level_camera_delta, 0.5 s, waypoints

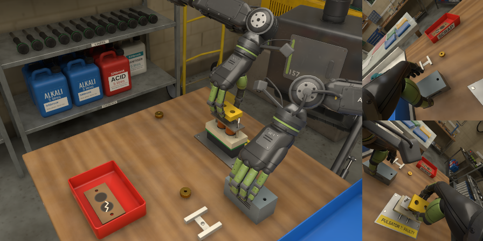R 122 483 703, 2 100 -1, -84 1 -55, 37, tips 15 19 124, 24 71 126, 7 72 125, -11 42 56, -22 42 51. L 155 539 506, 1 100 0, 81 -1 59, 78, tips 15 0 124, 21 -93 126, 4 -94 125, -12 -94 121, -28 -95 107. Base. Camera 1416, 0 60 80, 100 0 0

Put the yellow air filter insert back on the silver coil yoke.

R500516500500499500485t501514497i498492498m499493498r501499501l501500501 L501500501500500500501t500501500i500500500r500499500l500500500 B500500500
